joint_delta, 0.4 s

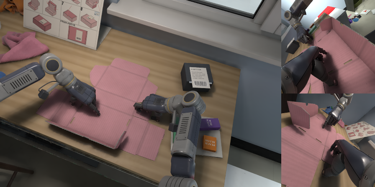R joints 25 53 -45 45 83 -85 -88, 567 -129 3, 0 21 -98, 0 98 21, 29, tips 16 16 107, 16 77 107, 6 44 74, -10 40 66, -22 39 59. L joints 41 52 -73 78 82 -76 -62, 486 104 13, 1 -1 -100, -2 100 -1, 71, tips 15 13 122, 15 -104 124, 6 -44 74, -10 -40 66, -21 -39 60. Torso joints 526. Base. Camera 122 -223 807, 55 16 -82, 38 -92 8

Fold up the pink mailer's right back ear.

R488499501510498506518501t499500500i500500500m500500500r500500501l501500500 L498493494488497502488485t500494501i503512503m500500501r500500500l500500500 T499 B500500500
